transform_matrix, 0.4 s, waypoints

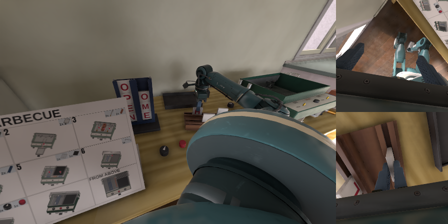R 305 -601 821, -1 0 -100, 59 -81 -1, 10. L 309 288 1110, 0 1 -100, 0 -100 -1, 110. Base. Head -50 36. Camera 86 -67 1192, 52 -62 -59, -77 -64 0
right matrix: 0.806 0.592 -0.010 0.305 0.592 -0.806 0.004 -0.601 -0.006 -0.009 -1.000 0.821; gripper: 0.010
left matrix: 1.000 0.002 0.003 0.309 0.002 -1.000 0.006 0.288 0.003 -0.006 -1.000 1.110; gripper: 0.110
base: 0.000 0.000 0.000
head: -0.873 0.628

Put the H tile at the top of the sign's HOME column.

right matrix: 0.806 0.591 -0.005 0.305 0.591 -0.806 0.004 -0.601 -0.002 -0.006 -1.000 0.827; gripper: 0.000
left matrix: 1.000 0.002 0.001 0.309 0.002 -1.000 -0.001 0.287 0.001 0.001 -1.000 1.109
base: -0.001 0.000 0.000
head: -0.871 0.626
